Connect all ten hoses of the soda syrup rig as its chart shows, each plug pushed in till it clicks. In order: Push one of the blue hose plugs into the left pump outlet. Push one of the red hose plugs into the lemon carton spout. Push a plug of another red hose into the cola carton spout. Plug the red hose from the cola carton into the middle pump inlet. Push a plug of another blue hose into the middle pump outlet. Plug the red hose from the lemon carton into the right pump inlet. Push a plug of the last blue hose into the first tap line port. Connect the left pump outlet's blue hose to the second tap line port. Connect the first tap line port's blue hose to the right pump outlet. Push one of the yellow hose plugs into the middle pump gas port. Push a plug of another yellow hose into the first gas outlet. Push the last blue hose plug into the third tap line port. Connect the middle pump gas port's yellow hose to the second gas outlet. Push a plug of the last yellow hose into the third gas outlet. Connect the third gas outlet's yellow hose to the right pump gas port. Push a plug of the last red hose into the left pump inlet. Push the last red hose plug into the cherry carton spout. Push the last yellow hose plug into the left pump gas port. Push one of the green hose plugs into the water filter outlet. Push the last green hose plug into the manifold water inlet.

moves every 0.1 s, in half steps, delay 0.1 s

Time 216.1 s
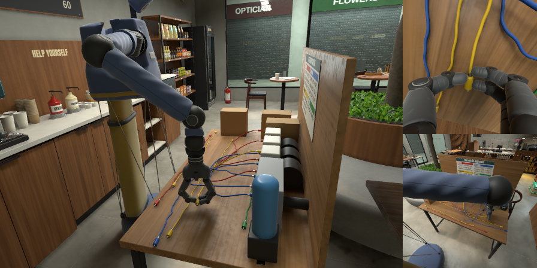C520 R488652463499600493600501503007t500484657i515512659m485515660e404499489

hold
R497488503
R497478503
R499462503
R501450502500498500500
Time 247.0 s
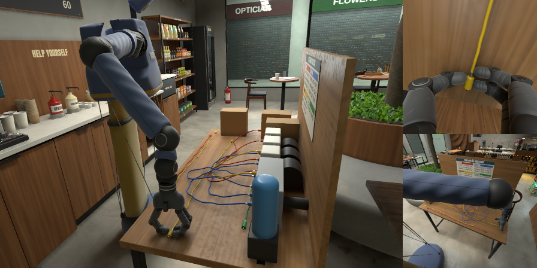C520 R464660428498600494599501489011t500483658i515517659m485516660e402501489

Ri500496501
Rm500502500
Ri500497501
Ri500497501
Ri500497501
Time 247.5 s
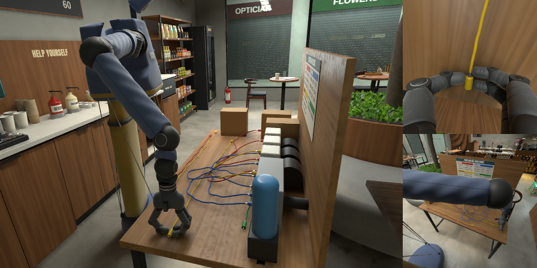C520 R464660428499600494599501489012t500481658i515513659m485516660e402501489

Ri500497501
Ri500497501
Rt500501500i500501501
Rt500505498i500498499m500496498
Rt500509496i500495498m500493497
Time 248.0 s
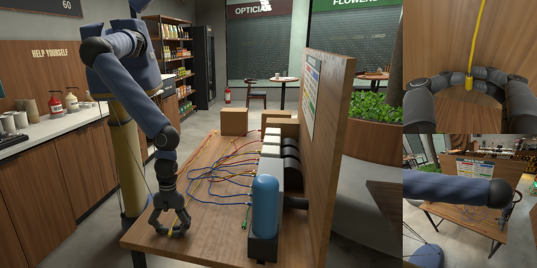C520 R464660428499600494599501489011t500480658i515511659m485516660e402501489

Rt500511495i500493497m500491496
R497494503
R497488503t500510495i500492497
R499478503m500492496
R499468503t500510495m500491496
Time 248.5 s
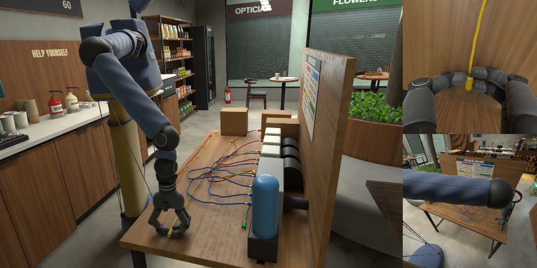C520 R464660428498600494599501489007t500483658i515511659m485515659e401500489

R497462503
R497464503
R497472503
R501482502
hold
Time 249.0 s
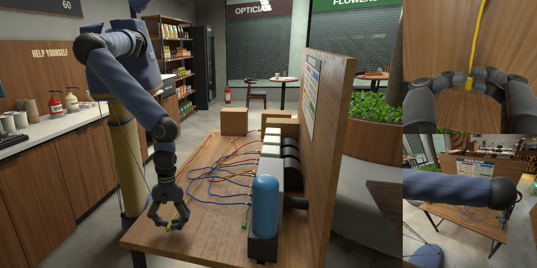C520 R464652428498600493599501489007t500483658i515511659m485514660e397497489

R498494501
hold
hold
hold
hold
R499490503
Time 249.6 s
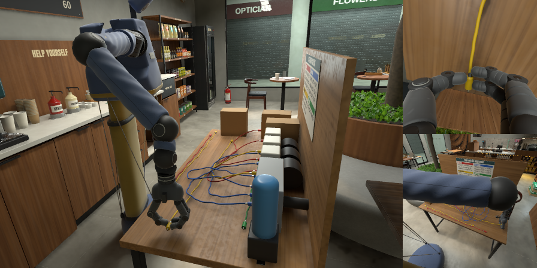C520 R464651428498600493599501489007t500483658i515511659m485514660e396497489

R499480503
R499464503
R499450504500498500500
R505448511500492500500
R518454517499486498500
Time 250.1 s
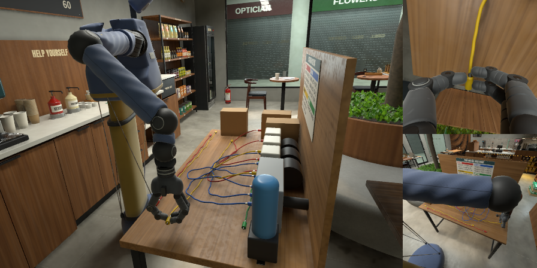C520 R464644428498600493600501490007t500483658i515511659m485514660e393495489

R533466525499480496500
R542478533501472496500
R555482542501464496500
R563480547502458493500
R572478557503452491500
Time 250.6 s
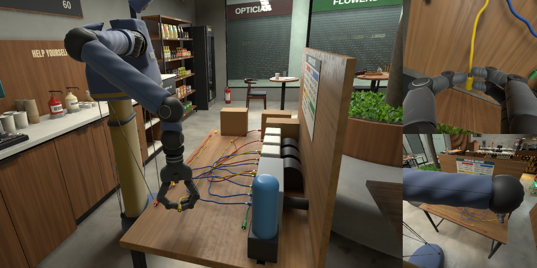C520 R475637436504600493599498515007t500483658i515511659m485514660e390493489

R577476560503446491500
R580474563503444491500
R582474560503446491500
R582476562506446492500
R584476560506444492500
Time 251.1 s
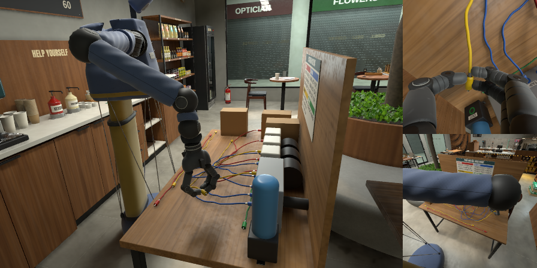C520 R496632452513599500580489559007t500483658i515511659m485514660e394493489

R583474558508444493500
R581474559508446493500
R574478556509452495500e573518505
R568480550507456496500
R566482542505460496500
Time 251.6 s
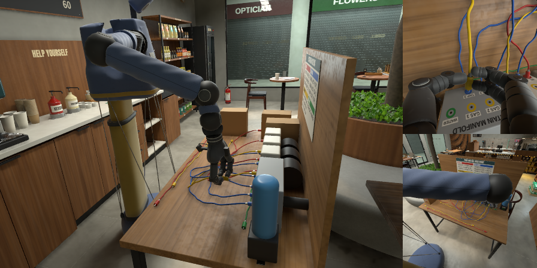C520 R516627466515598513545481587007t500483658i515511659m485514660e407497489

R559492536506468498500
R553512523504480499500
R555528514502488499500
R548536506500494500500
R538534501
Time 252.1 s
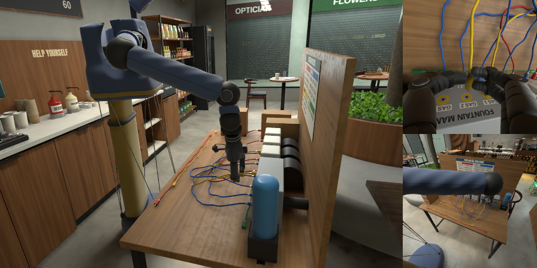C520 R532630473513597520524477594007t500483658i515511659m485514660e424502492

R525522499
R513512502
hold
R499498504
hold
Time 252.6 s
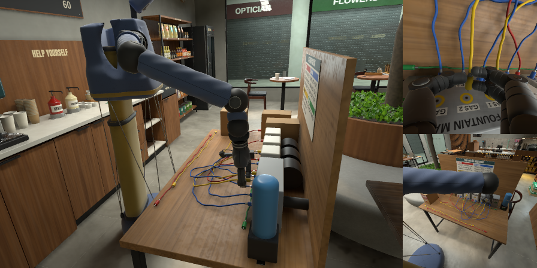C520 R537635473513597520524478594007t500483658i515511659m485514660e432506495

hold
R502496499t500516491i500487494m500487494
R506496498t500519488i500484491m500484491
R511494496i500484491m500483491
R513494496t500520487i500484491
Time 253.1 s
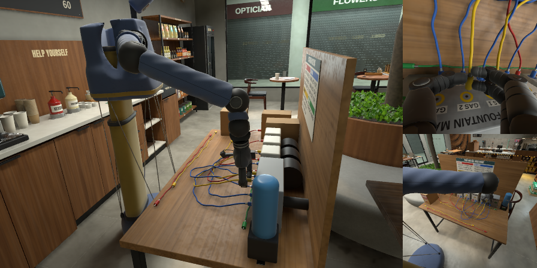C520 R539635472513597520524478595006t500484658i515511659m485514660e434506495

R513494496
R511494496i500484491
R511494496
R512496498499500498500
R518496497
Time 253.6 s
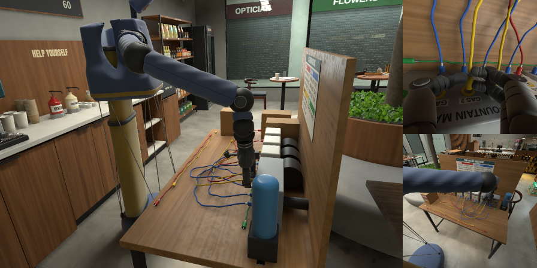C520 R542635471513597520524477594005t500484658i515510659m485514660e438507497

R522494495
R522494495500500500500t500518489i500485492m500484492
R522496497
R522496497
hold
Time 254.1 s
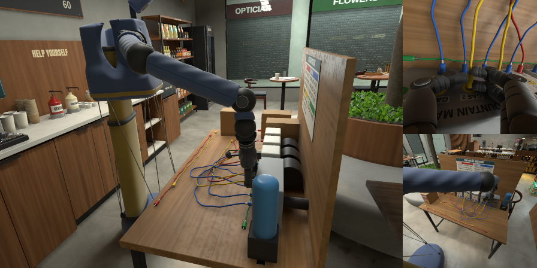C520 R544634470513597520524477594004t500485658i515510660m485514660e441508498

Rt500518488i500483491m500483491
hold
Rt500519487i500483490m500482491
hold
R515496500
R511496501
R505496503e516500505
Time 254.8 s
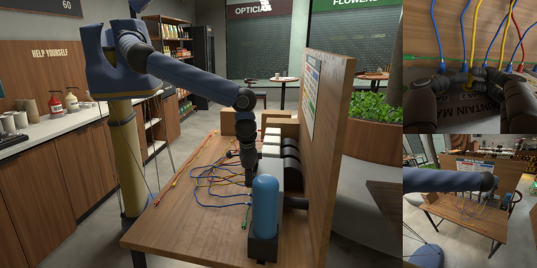C520 R544634470513597520524477594004t500485658i515510660m485514660e441508498

R499496504e509498503
R492496507
R486498509
R481498512
R476496512
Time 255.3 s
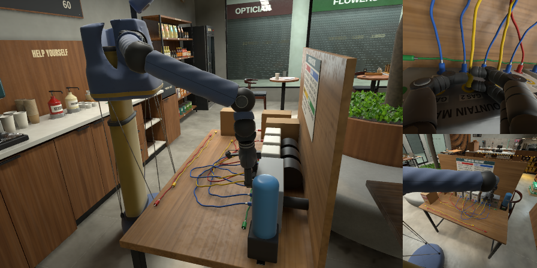C520 R543634470514597520524477594004t500485659i515510660m485513660e439506497

R480496510
hold
hold
R499496503
hold
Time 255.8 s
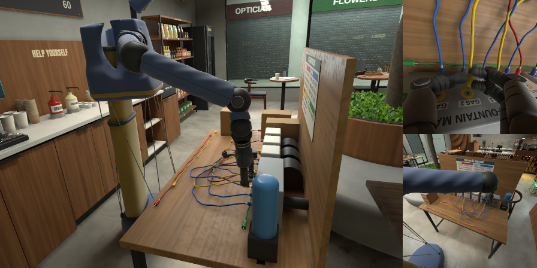C520 R540635471513597520524477594004t500485659i515510660m485513660e435506496

hold
hold
R497494503
R497494503
hold
hold
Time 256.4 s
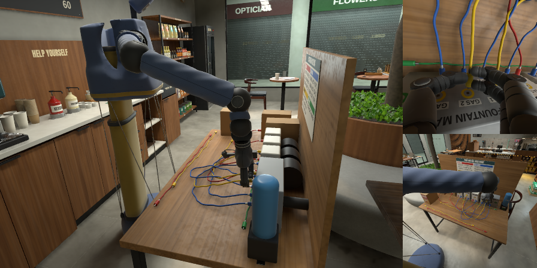C520 R540634471513597520524477594004t500485659i515510660m485513660e435506496

R494490502
R490480501
R483466499
R473454500
R455448504
R439450506500502500500
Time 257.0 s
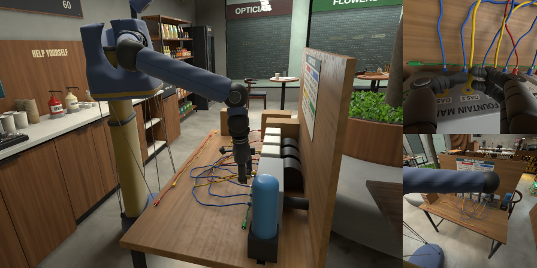C520 R537629471513597520524478594004t500485659i515510660m485513660e430503494

R433464500500508500500
R435478493501516502500
R442498482499526503500
R445514473497532503500
R441524464495540504500
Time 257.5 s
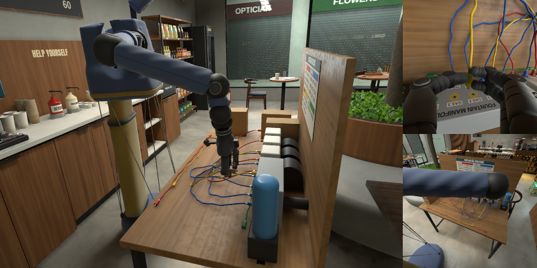C520 R522622469515597517534479591004t500485659i515510660m485513660e412498490

R433526458495548504500
R425522454495552504500
R420520452493554504500
R419520450494556506500
R421518449496558508500
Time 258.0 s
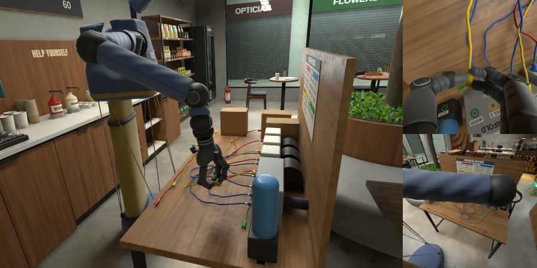C520 R505629457516599506570485570004t500485659i515510660m485513660e398495489

R424518450496556508500
R423518449496556508500
R422524451496556508500
R421528449496556508500
R424538450499554509500
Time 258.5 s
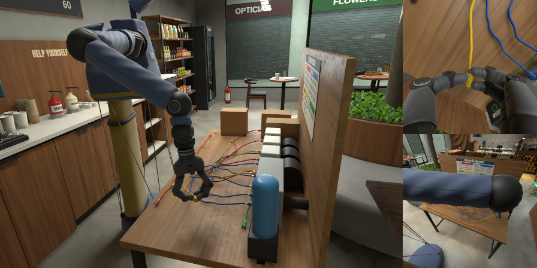C520 R485635442509599496596492526004t500485659i515510660m485513660e391493489

R429544453500552508500
R439546458500546506500
R448542466500536506500
R459540475499528504500
R470540484499520504500
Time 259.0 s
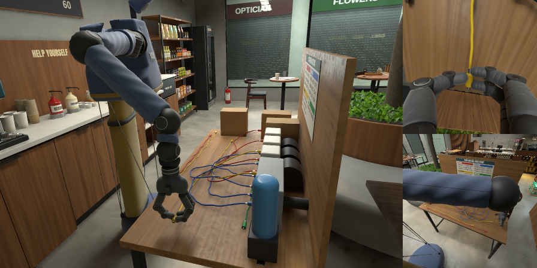C520 R468647430500600494599499483004t500485659i515510660m485513660e395496489

R482538491499512503500
R494536500
R496526501
R499518503
hold
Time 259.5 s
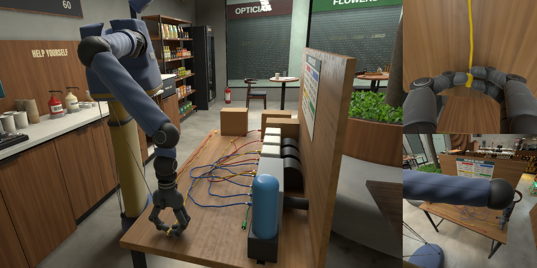C520 R464658427498600494596501473004t500485659i515510660m485513660e400500489

R497500503
hold
hold
Rt500518488i500485491m500485491
Rt500507495i500496496m500495496
Rt500495500i500509499m500506499
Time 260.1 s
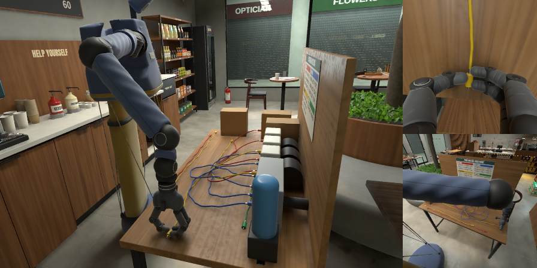C520 R464659427498600494596500473004t500485659i515510660m485513660e401501489

Rt500490502i500513500m500510500
Rt500489502i500514501m500511501
Rt500492500i500508501m500507501
Rt500498499
Rm500499500
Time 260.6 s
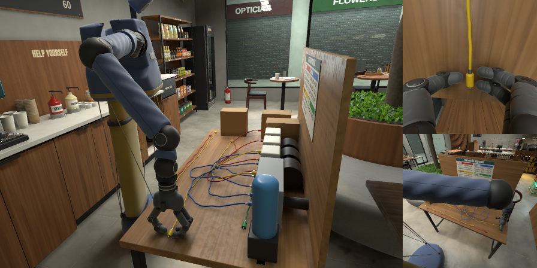C520 R464659427498600494596500474027t500474659i515524660m485524660e401501489

Ri500499500m500499500
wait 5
R499496503
hold
hold
R498490501t500502499i500499500m500499500
R499482503t500507497i500494498m500494498
R499466503t500502499i500499499m500498499
R499452503t500507497i500494498m500493498
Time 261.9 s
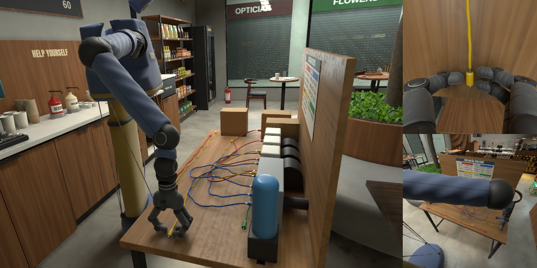C520 R464658427498600494596500473022t500477658i515522660m485522660e400500489

R499444504500498500500t500499501i500500501m500500501
R501444504500496500500t500502499i500497499m500497499
R502454506500494500500t500497502i500502501m500502501
R502464506499494503500i500502501m500502501
R502480506501492502500
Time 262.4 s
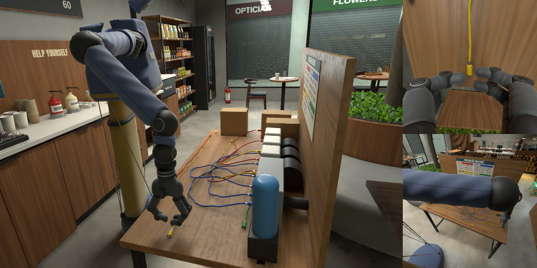C520 R464646427498600493597500476015t500480657i515518658m485518659e394495489

R502496506501492502500i500501501
R501514504
R501526504
R499526503
R496516501
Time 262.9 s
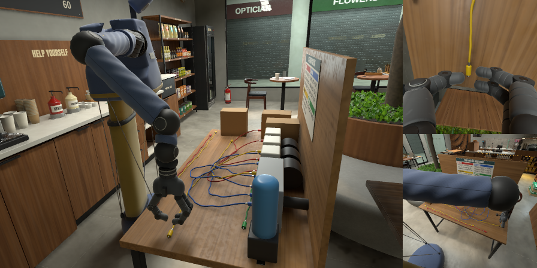C520 R465647428497600493598501481019t500478658i515520660m485520660e395496489

R497506503
hold
hold
hold
R499500503500496500500
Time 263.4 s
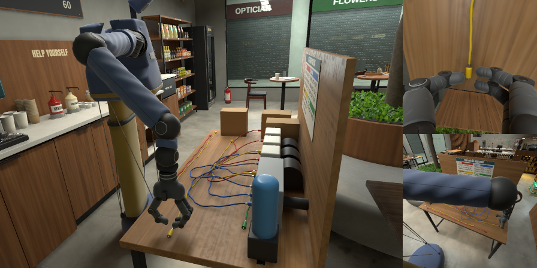C520 R465649428497600493598501480019t500478658i515520660m485520660e397497489

R497504503500492500500
R495512504500486500500
R493516504500482500500
R493520504499480498500
R493522504499482498500
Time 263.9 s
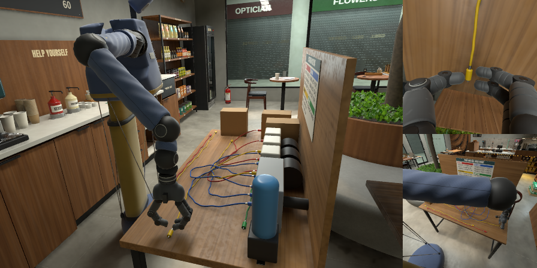C520 R465652428498600493599502490019t500478658i515520660m485520660e397498489

R495524504500488500500
R497524503
R499520503
R499514503
hold
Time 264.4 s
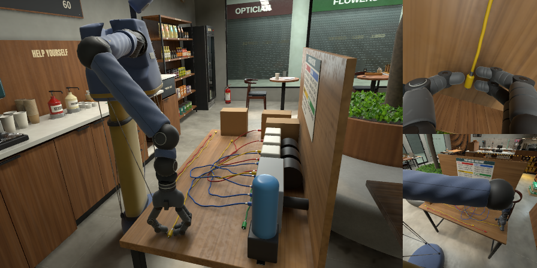C520 R464659428498600493600501499019t500478658i515520660m485520660e400501489

hold
Rt500504500i500498501m500496500
R497500503t500505500i500497501m500495500
Rt500505500
Rt500504500i500497501m500495500
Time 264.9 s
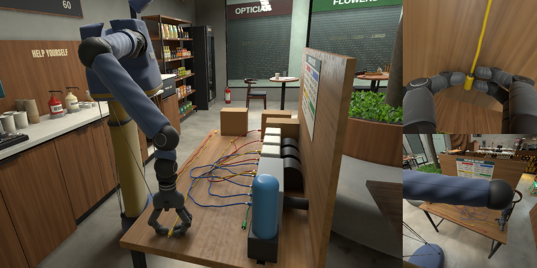C520 R464660428499600493600501498014t500481658i515518658m485517660e401501489

Rt500498500m500499500
Ri500497501
Ri500497501m500501499
Ri500497502m500501500
Ri500497501
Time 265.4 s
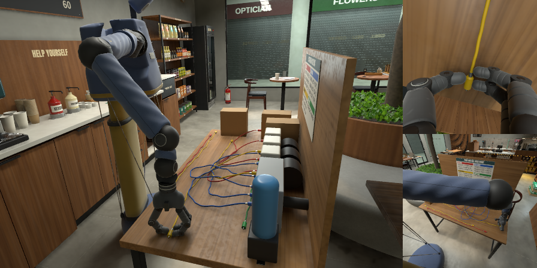C520 R464660428499600493600501498012t500481658i515515659m485515660e401501489

Ri500497501
Ri500496501
hold
Ri500496501
Ri500496501
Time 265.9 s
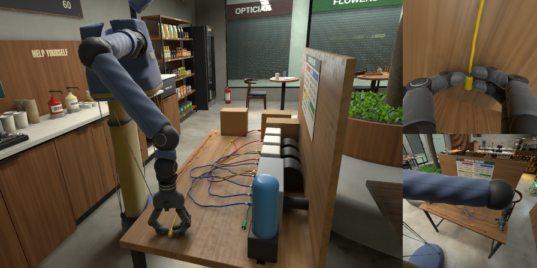C520 R464660428499600493600501498011t500480658i515512659m485516660e401501489

Rt500503499i500500501m500498499
Rt500507498i500497499m500495498
Rt500511495i500494497m500492496
Rt500511495i500493497m500491496
Ri500492497m500491496
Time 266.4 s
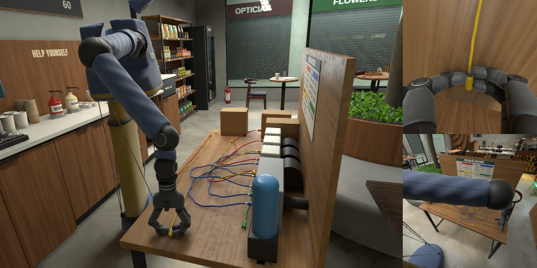C520 R464660428499600493600501498008t500482658i515511659m485515660e401501489

R497496503t500510495
R497490503
R497480503m500491496
R497468503
R497462503
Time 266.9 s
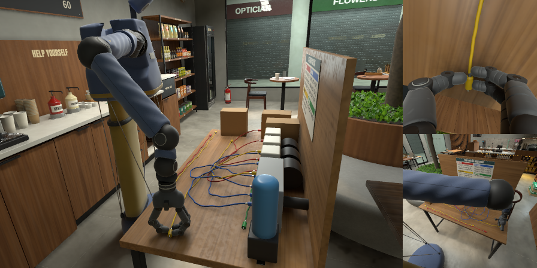C520 R464659428499600493600501498007t500483658i515511660m485514660e400500489

R499462503t500511494i500491496
R498472501
R498482501
R499490503
R499494503
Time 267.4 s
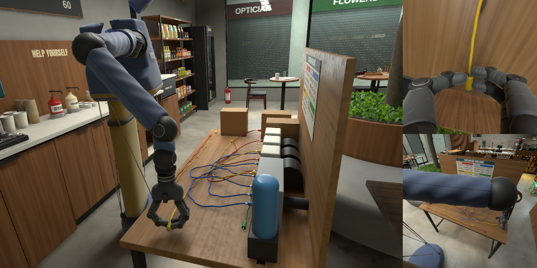C520 R464652428499600493600501498007t500483658i515510660m485514660e396497489

hold
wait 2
R499494503
R499488503
R499478503
R499462503
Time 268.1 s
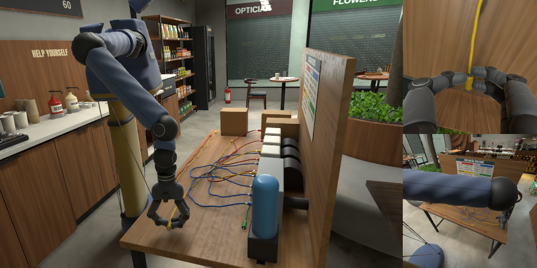C520 R464651428499600493600501498007t500483658i515511660m485514660e396496489

R501448504499498498500
R509446510501492497500
R521454519501486497500
R537468530501478496500
R550478539501468496500
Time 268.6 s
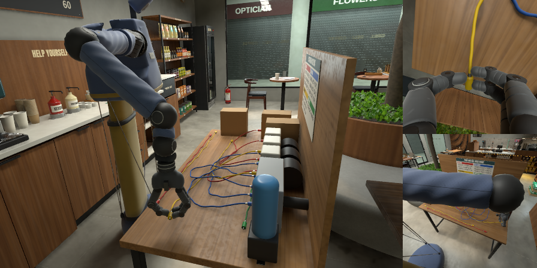C520 R466640430501600493600500504007t500483658i515511660m485514660e390492489

R565480549502460493500
R574476556501454491500
R582472562503448491500
R588472567505444490500
R592472568507442489500
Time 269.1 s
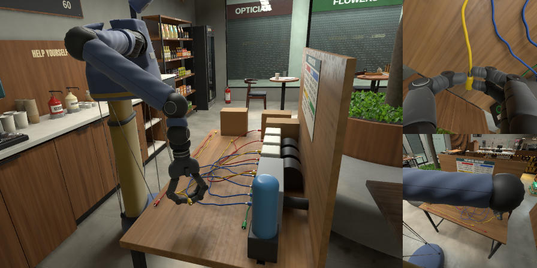C520 R484635443509600496592494540007t500483658i515510660m485514660e391492488

R592472568507442489500
R594470567508444491500
R594472565508444493500
R586474561508446493500
R578476555506452494500e573522505
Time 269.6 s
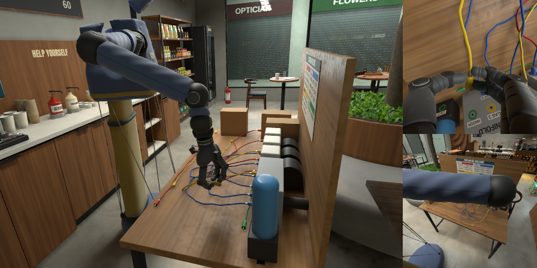C520 R509628460515598509559484579007t500483658i515511660m485514660e402497489

R567480548507460496500
R570484543508462498500
R569504533504472499500
R560526517502486499500
R552534507502494499500
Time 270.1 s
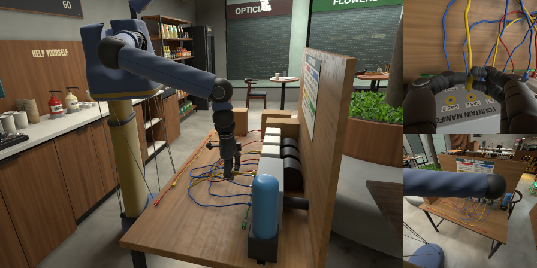C520 R527626472514597519528477593007t500483658i515511660m485514660e418502491

R542534501
R527526500
R513514502
R503502503
R499496503497500499500
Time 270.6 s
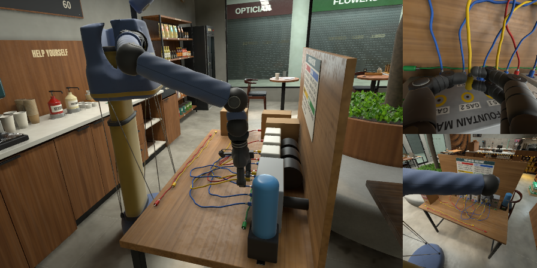C520 R537634472513597521525476594007t500483658i515511660m485514660e431508495

R498496501
hold
hold
hold
hold
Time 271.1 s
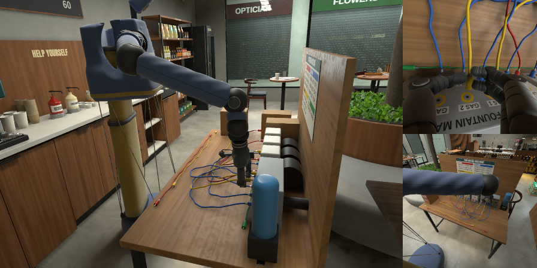C520 R537635472513597520525477594007t500483658i515511660m485514660e431508495

R501494502t500513492i500489494m500488494
R506494500t500519488i500484491m500483491
R512496498500502500500t500520487i500484490
R516498497t500520487i500484490m500483490
R514498498499502503500t500520487
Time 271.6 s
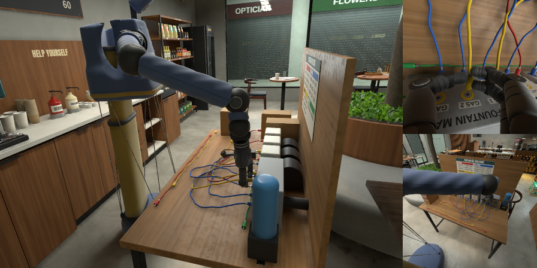C520 R539635472514597520526477594005t500484658i515510660m485514660e433508495

R512496498i500483490
R512494498
R513494496
R517494495
R522494495
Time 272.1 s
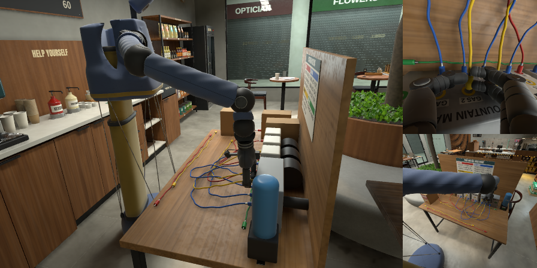C520 R542635471512597520527477594004t500485658i515509660m485514660e438510497

R525496494
R525496494
hold
R520496496
hold
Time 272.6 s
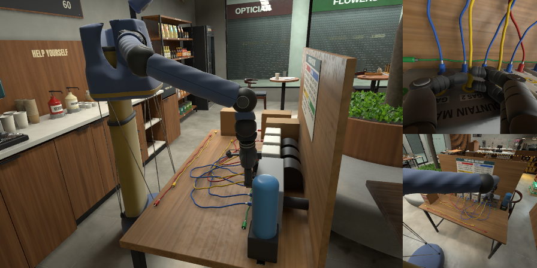C520 R544635470513597520526478594005t500485659i515510661m485514659e441511498

hold
R514494498
R510494499
R509492501500500500500
R507490502
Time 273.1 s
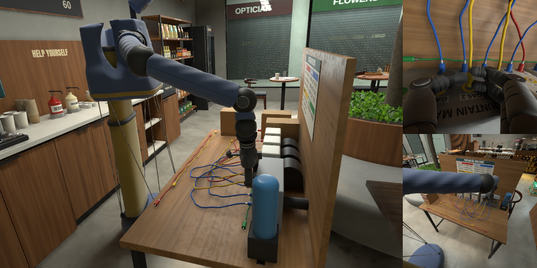C520 R544635470513597519526478594004t500485659i515510661m485513659e441510498

R513490500t500520486i500483489m500482491
R518492498
R522492497501498497500
R524492497
hold
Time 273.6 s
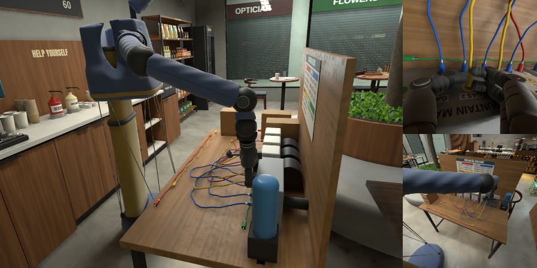C520 R544634470513597520525477594004t500485659i515510661m485513660e441510498

R522492495500502500500
hold
hold
R518492498
R515490500
